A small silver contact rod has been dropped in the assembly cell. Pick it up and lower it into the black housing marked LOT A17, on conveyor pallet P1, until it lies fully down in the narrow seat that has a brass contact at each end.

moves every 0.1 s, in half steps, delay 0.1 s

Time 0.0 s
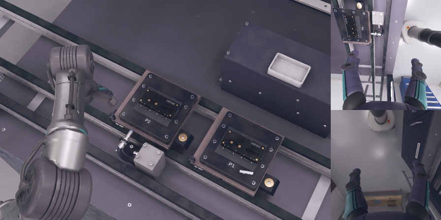C563 R453696230500600500552500586083t500450596i508549597m492549597e403646207 L454693352500600500448500414083t500550596i508451597m492451597e454648296

hold
R500502500 L500502500
R500512500e500512500 L500512500e500512500
R500526500e500528500 L498526499e500528500
R498538499e500540500 L498536499e500540500
R498546499e500542500 L500546500e500544500
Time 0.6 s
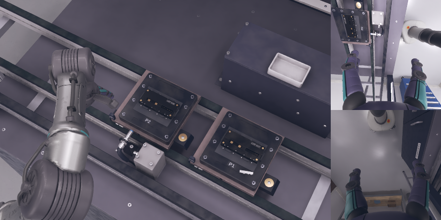C563 R453701230500600500552500586083t500450596i508549597m492549597e403651207 L454698352500600500448500414083t500550596i508451597m492451597e454653296

R500552500e502544501 L500552500e502544501
R500550500e503544499 L500550500e502542501
R500544500e501542498 L500544500e500542500
R500540500e500542500 L500540500e500542500
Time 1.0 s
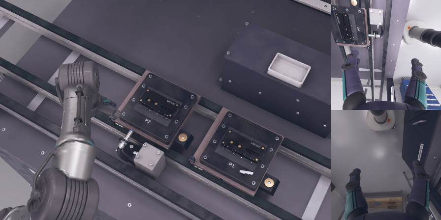C563 R453712230500600500552500586083t500450596i508549597m492549597e404660206 L454708352500600500448500414083t500550596i508451597m492451597e455663296

R500540500e500542500 L500540500e500542500
R500538500e498540499 L500538500e500540500
R500538500e500540500 L500538500e500540500
R498538499e500540500 L498538499e500540500
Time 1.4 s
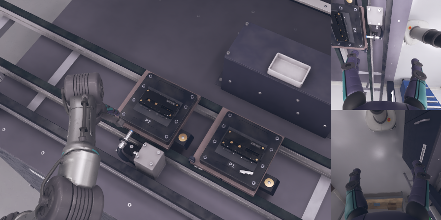C563 R453720230500600500552500586083t500450596i508549597m492549597e404669206 L454717352500600500448500414083t500550596i508451597m492451597e455672296

R498540499e500540500 L498542499e500540500
R500538500e499540502 L500540500e500540500
R500540500e499540502 L500538500e500540500
R500540500e500540500 L500538500e500540500
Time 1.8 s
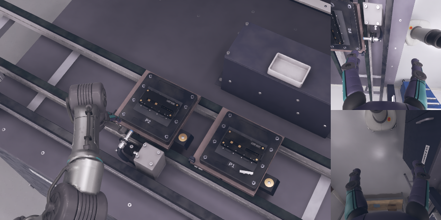C563 R453729230500600500552500586083t500450596i508549597m492549597e403678207 L454726352500600500448500414083t500550596i508451597m492451597e455680296

R500536500e500540500 L500536500e500540500
R500528500e498540499 L500528500e498538499
R498516499e497528501 L500516500e496526499
L498506499
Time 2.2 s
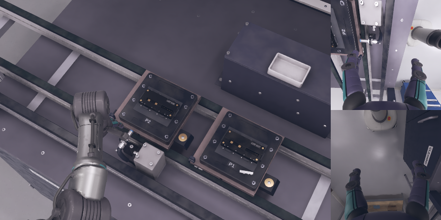C563 R453736230500600500552500586083t500450596i508549597m492549597e403686207 L454733352500600500448500414083t500550596i508451597m492451597e454688296

hold
hold
hold
L515506501505490493500t500499500i500502500m500502500
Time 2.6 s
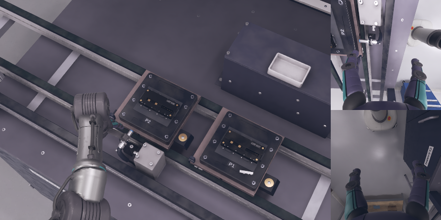C563 R453736230500600500552500586083t500450596i508549597m492549597e403686207 L454733352500600500448500414083t500550596i508451597m492451597e454688296

L533514502508480484500t500495500i500505500m500505500
L558520500514468473500t500492500i500508500m500508500
L579524500519458466500t500490500i500510500m500510500
R500500500 L599524496524450460500t500489500i500511500m500511500e532532454
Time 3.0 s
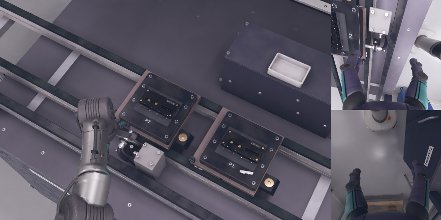C563 R453736230500600500552500586083t500450596i508549597m492549597e403686207 L464737352514599510466514407075t500544596i508457597m492457597e457691291

L614524491525444456500t500491500i500511500m500511500e538544444
L622520488526442454500t500493500i500511500m500511500e536556437
L623516484526444452500t500495500i500504500m500504500e535568434
L624514478526442452500t500495500i500504500m500504500e533582435
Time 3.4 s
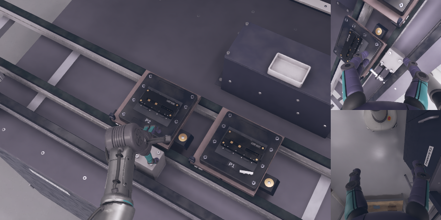C563 R453736230500600500552500586083t500450596i508549597m492549597e403686207 L489741351534586538514536408053t500534596i508470597m492470597e465703278

L621512473524442453500t500499500i500501500m500501500e530596443
L614510470524444453500t500494500i500510499m500510499e527608457
L606510467523446455500t500502500i500501500m500501500e521610473
L598510462522448457500t500499500i500501500m500501500e518614498
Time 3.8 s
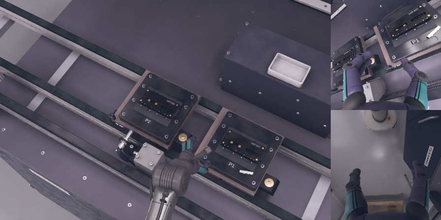C563 R453736230500600500552500586083t500450596i508549597m492549597e403686207 L515743346537563568561539431044t500530596i508474597m492474597e471725269

L590510459522450457500t500499499i500497500m500497500
L574512461521454461500
L556512465516462468500
L538510472512472474500t500499500
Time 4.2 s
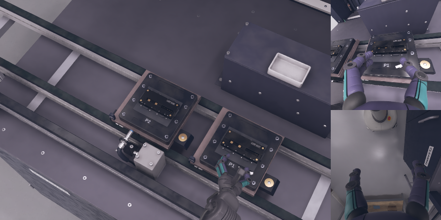C563 R453736230500600500552500586083t500450596i508549597m492549597e403686207 L533746338524542588589526463044t500529596i508473597m492473597e475741277

L525506479509480482500
L513504488504488489500
L505502498501496496500
hold
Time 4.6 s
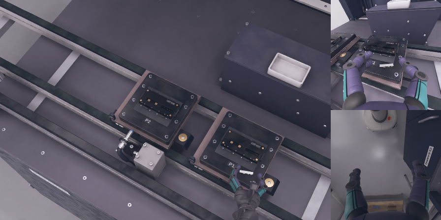C563 R453736230500600500552500586083t500450596i508549597m492549597e403686207 L537747335516534593596517477044t500528596i508473597m492473597e476740284

hold
hold
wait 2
L499504504t500499500i500501500m500501500
L499512508
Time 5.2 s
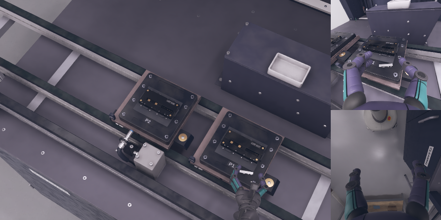C563 R453736230500600500552500586083t500450596i508549597m492549597e403686207 L537747335516534593596518477044t500528596i508473597m492473597e476740284

L500520511
L500524511
L500528511
L499528508
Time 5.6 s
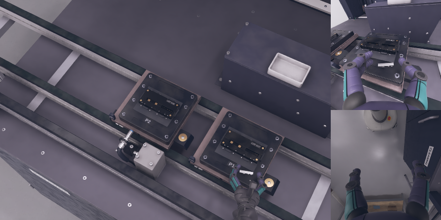C563 R453736230500600500552500586083t500450596i508549597m492549597e403686207 L537752337516534593596518476042t500527596i508473597m492473597e476742286

L499524504
L500518500
L500510500
L499506502498500499500
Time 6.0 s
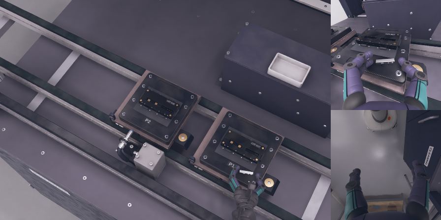C563 R453736230500600500552500586083t500450596i508549597m492549597e403686207 L537756338517534593596517476042t500527596i508473597m492473597e476744286

hold
Lt500497500i500503500m500503500
Lt500495500i500505500m500505500
Li500505500m500505500
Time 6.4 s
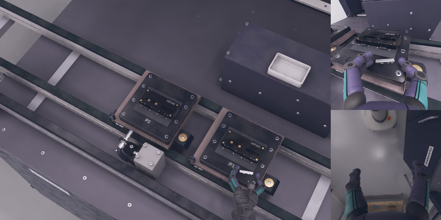C563 R453736230500600500552500586083t500450596i508549597m492549597e403686207 L537756338517534592596516476040t500527596i508475597m492475597e476744286

Lt500495500i500505500m500505500
Lt500495500i500505500m500505500
Lt500495500i500505500m500505500
Lt500495500
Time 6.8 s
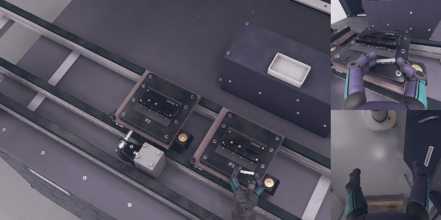C563 R453736230500600500552500586083t500450596i508549597m492549597e403686207 L537756338517534592596516476031t500523596i508481597m492480597e476744286

Lt500495500
Lt500496499i500502499m500503499
Lt500492498i500505498m500507498
Lm500508498
Lt500492498i500505499m500508498
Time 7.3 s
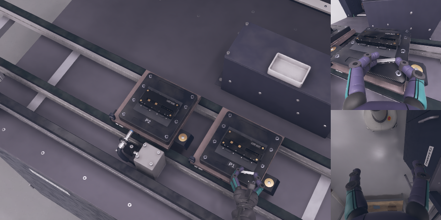C563 R453736230500600500552500586083t500450596i508549597m492549597e403686207 L537756338517534592596516476026t500521595i508486595m492481597e476744286

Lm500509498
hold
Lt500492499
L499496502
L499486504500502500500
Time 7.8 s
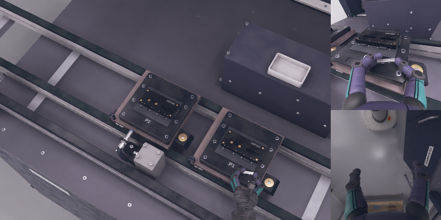C563 R453736230500600500552500586083t500450596i508549597m492549597e403686207 L537756338517535592596517476024t500520596i508489595m492481597e476744286

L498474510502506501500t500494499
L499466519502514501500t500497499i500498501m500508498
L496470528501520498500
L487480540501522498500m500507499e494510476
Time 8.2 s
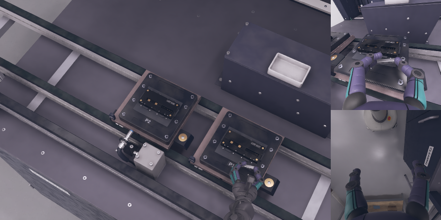C563 R453736230500600500552500586083t500450596i508549597m492549597e403686207 L537750342526534590593516467025t500521596i508488596m492481597e475744282

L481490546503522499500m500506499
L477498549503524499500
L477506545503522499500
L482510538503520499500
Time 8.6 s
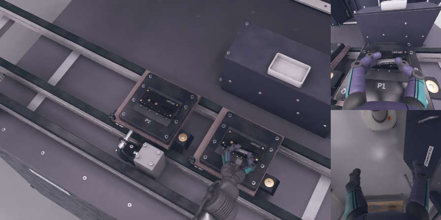C563 R453736230500600500552500586083t500450596i508549597m492549597e403686207 L533750352541532585586516452025t500521596i508487596m492481597e475743278

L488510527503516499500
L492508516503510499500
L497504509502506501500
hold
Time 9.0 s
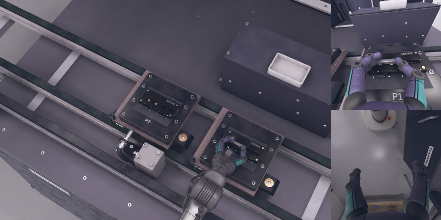C563 R453736230500600500552500586083t500450596i508549597m492549597e403686207 L531751356548531582582516445025t500521596i508487596m492481597e475739278

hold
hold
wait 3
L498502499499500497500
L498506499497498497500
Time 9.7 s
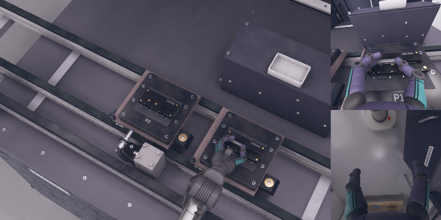C563 R453736230500600500552500586083t500450596i508549597m492549597e403686207 L531751356548531582582517445025t500521596i508487596m492481597e475739278

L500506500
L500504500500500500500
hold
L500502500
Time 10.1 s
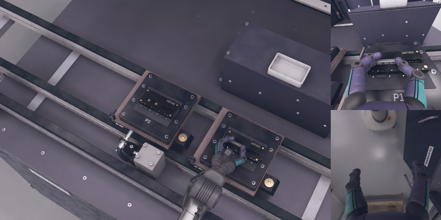C563 R453736230500600500552500586083t500450596i508549597m492549597e403686207 L531752356548531582583515446025t500521596i508487596m492481597e475739278

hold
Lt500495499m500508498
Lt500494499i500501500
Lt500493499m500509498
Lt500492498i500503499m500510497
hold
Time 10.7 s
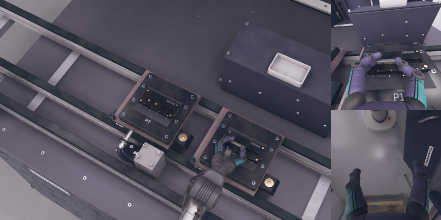C563 R453736230500600500552500586083t500450596i508549597m492549597e403686207 L531752356548531582583515446025t500520596i508488596m492481597e475739278

Lt500492498m500510498
hold
hold
Lt500496499m500505499
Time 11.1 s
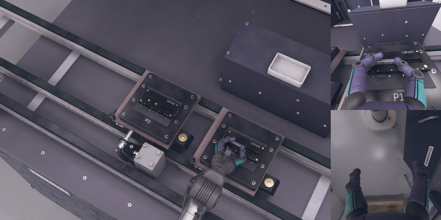C563 R453736230500600500552500586083t500450596i508549597m492549597e403686207 L531753356548531582582515446023t500520596i508490595m492480597e475739278

L500500500t500501500m500501500
Li500499500m500499500
Lt500501500i500498500
Lt500501500m500499500
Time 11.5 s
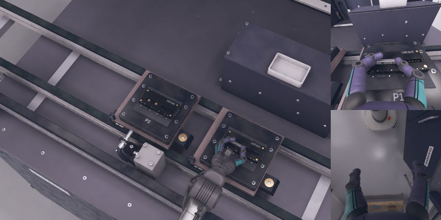C563 R453736230500600500552500586083t500450596i508549597m492549597e403686207 L531753356548531582583515446025t500521596i508489595m492479597e475739278

Li500498500m500499500
Lt500505500i500494501m500495500
Lt500507500i500490501m500494499
Lt500507500i500489501m500494499
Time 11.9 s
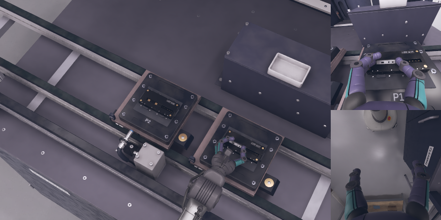C563 R453736230500600500552500586083t500450596i508549597m492549597e403686207 L531752356548531582583515446032t500523596i508484596m492476597e475739278

Lt500507500i500492501m500498500
Lm500501500
Lt500505500i500497500
hold
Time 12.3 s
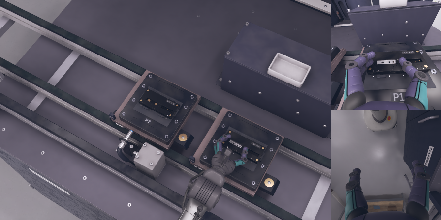C563 R453736230500600500552500586083t500450596i508549597m492549597e403686207 L531753356548531582583515446042t500529596i508476597m492474597e475739278

Li500499500
hold
Lt500501500
Lt500501501
L500498500495500502500
L500496500486500508500t500500501
L501494503478500513500
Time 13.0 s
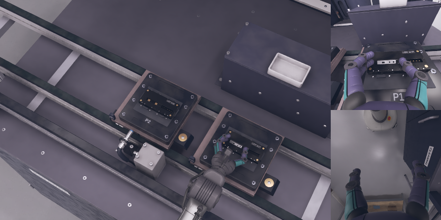C563 R453736230500600500552500586083t500450596i508549597m492549597e403686207 L531752356548534581582514445042t500528596i508475597m492475596e475737279

L502494505472500517500
L502496505466500522500t500499500
L503496503464500523500t500497499
L503496503464500521500
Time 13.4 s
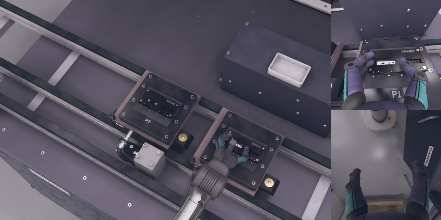C563 R453736230500600500552500586083t500450596i508549597m492549597e403686207 L532752357542558570580513442042t500528597i508475597m492475596e476729287

L502498505467500520500
L502498505472502517500t500499500
L501500503478500513500
L499500502486500508500
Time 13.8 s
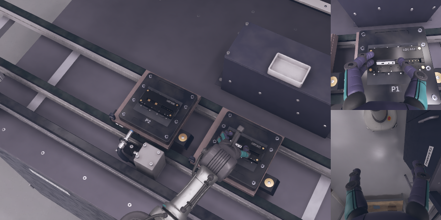C563 R453736230500600500552500586083t500450596i508549597m492549597e403686207 L532752357533577555579510439039t500526596i508475597m492475596e475725300

hold
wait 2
Lm500501501
hold
hold
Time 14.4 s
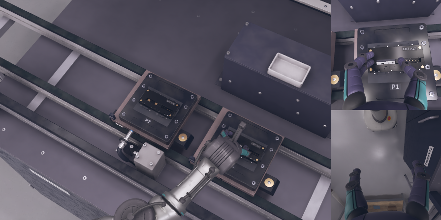C563 R453736230500600500552500586083t500450596i508549597m492549597e403686207 L532752357531580552578509439039t500526596i508475597m492475597e475724302

Lt500497500i500503500m500503500
L498502499t500495500i500505500m500505500
Lt500499500
Li500505500
Li500504500m500505500
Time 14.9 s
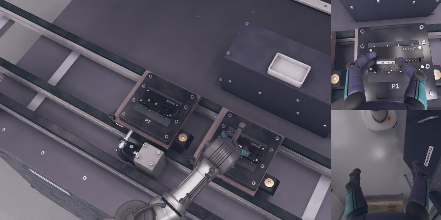C563 R453736230500600500552500586083t500450596i508549597m492549597e403686207 L532752357531580552578510439036t500526596i508481597m492476597e475724301

Lm500505500
Lt500499500m500505500
hold
Li500502500
Lm500505500
L502502501
hold
Lm500506500
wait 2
Lm500506500
hold
Lm500502499
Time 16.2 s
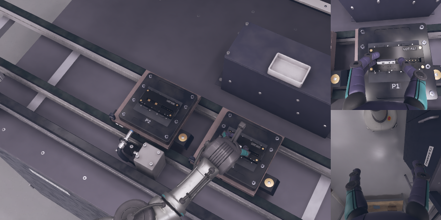C563 R453736230500600500552500586083t500450596i508549597m492549597e403686207 L532752357531580552578510439033t500526596i508484596m492479597e475724301

Lt500494499i500504499m500505499
Lt500490498i500507498m500508498
hold
Lt500492498m500508498
Lt500494499i500504499m500509498
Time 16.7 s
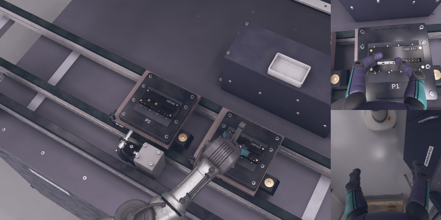C563 R453736230500600500552500586083t500450596i508549597m492549597e403686207 L532752357531580552578509439022t500520595i508491595m492481596e475724301

Li500503500
Lm500510498
Lt500494499i500502500m500509499
L500500500505500498500
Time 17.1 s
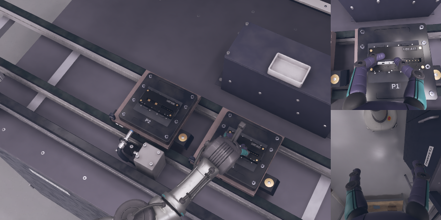C563 R453736230500600500552500586083t500450596i508549597m492549597e403686207 L532752357531580552578509439020t500519595i508493595m492481596e475724301

L499498497511500493500
L500500496519500488500t500495499i500502500m500509498e506516449
L498500495526500482500
L498500495531500480500m500508498
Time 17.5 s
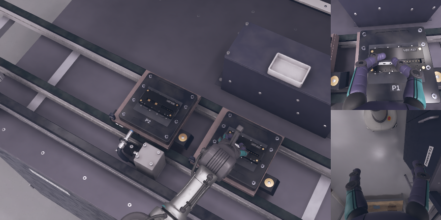C563 R453736230500600500552500586083t500450596i508549597m492549597e403686207 L532751357537569562579511440012t500513594i508495595m492484596e476727292

L498500493533500480500t500503502i500490502m500500501
L498502493533500480500
L498502495528500483500m500499501
L498502499i500495501m500499500
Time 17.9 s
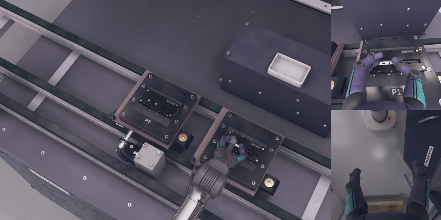C563 R453736230500600500552500586083t500450596i508549597m492549597e403686207 L531751356545548575581513443018t500515596i508487596m492485597e476732281

hold
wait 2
Lt500502500i500497500m500497500
Lt500506500i500494500m500493500
Lt500509500i500491500m500488500
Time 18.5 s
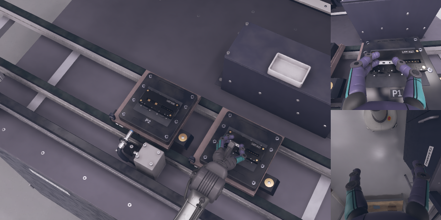C563 R453736230500600500552500586083t500450596i508549597m492549597e403686207 L531751356545546576581514443023t500518596i508483597m492482597e476732281

Lt500509500i500491500m500491500
Lm500495500
hold
hold
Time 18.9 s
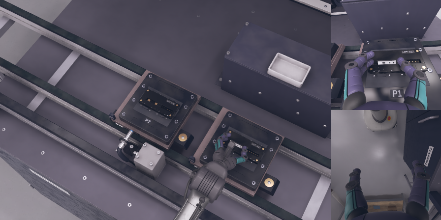C563 R453736230500600500552500586083t500450596i508549597m492549597e403686207 L531751356545546576581513443040t500526596i508474597m492474597e476732281

hold
L500498500499500502500
L501500503495502507500
L501502503492502510500
L501502503491502512500
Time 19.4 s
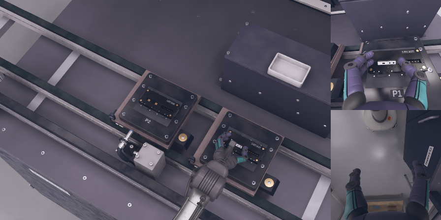C563 R453736230500600500552500586083t500450596i508549597m492549597e403686207 L531752356544551574580515442040t500526596i508474597m492474597e476731283

L501500503495502509500
hold
L499500502499500502500
hold
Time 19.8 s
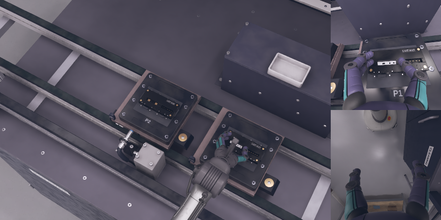C563 R453736230500600500552500586083t500450596i508549597m492549597e403686207 L532752357542554572579517441041t500527596i508474597m492474597e476731284

hold
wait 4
L500502500t500499500i500501500m500501500
L502502501t500494499i500505499m500505499
L502502501t500491499i500507499m500507499
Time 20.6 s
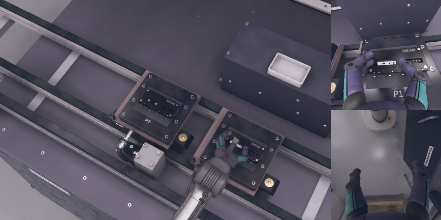C563 R453736230500600500552500586083t500450596i508549597m492549597e403686207 L532752357542554572579517441039t500526596i508475597m492475597e476731285

L500502500t500491499i500507499m500507499
Lt500501501i500499501m500499501
Lm500498501
Lt500501500i500501500m500499500
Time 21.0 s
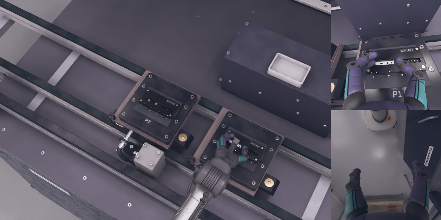C563 R453736230500600500552500586083t500450596i508549597m492549597e403686207 L532752357542554572579517441034t500524596i508478597m492477597e476731285

Lt500498500i500501500m500501500
Lt500494499i500505499m500505499
Lt500490498i500506499m500507499
Li500506499m500507499
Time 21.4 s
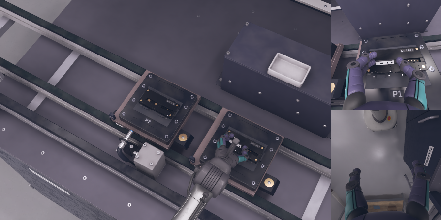C563 R453736230500600500552500586083t500450596i508549597m492549597e403686207 L532752357542554572579517441032t500523596i508482596m492478597e476731285

hold
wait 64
Lt500493498i500498500m500505499
Lt500498500i500494501m500502500
Lt500501500i500491501m500499500
